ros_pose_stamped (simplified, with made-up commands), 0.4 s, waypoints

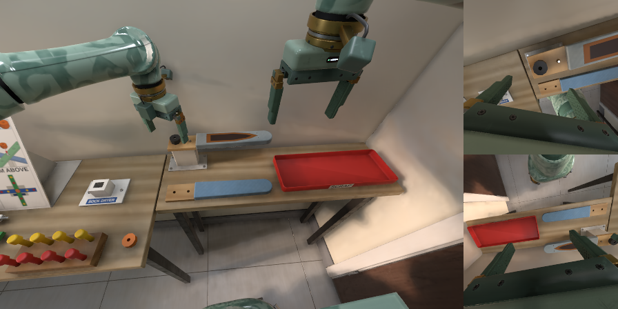R 436 -190 1092, 0 0 -100, 0 100 0, 110. L 581 116 957, -1 -1 -100, -55 -84 1, 110. Base. Camera 178 -12 1291, 65 -10 -75, -15 -99 0
right_pose: {position: {x: 0.4358, y: -0.1902, z: 1.0920}, orientation: {x: 0.000, y: 1.000, z: -0.002, w: 0.000}}
right_gripper: {position: 0.1100}
left_pose: {position: {x: 0.5814, y: 0.1160, z: 0.9567}, orientation: {x: 0.958, y: -0.286, z: -0.003, w: 0.004}}
left_gripper: {position: 0.1100}
base: {forward: 0.0000, left: 0.0000, turn_left: 0.000}

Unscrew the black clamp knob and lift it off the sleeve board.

right_pose: {position: {x: 0.4353, y: -0.1898, z: 1.0923}, orientation: {x: 0.000, y: 1.000, z: -0.001, w: 0.000}}
left_pose: {position: {x: 0.5853, y: 0.1134, z: 0.9540}, orientation: {x: 0.957, y: -0.291, z: 0.001, w: 0.003}}
base: {forward: -0.0001, left: 0.0000, turn_left: 0.000}
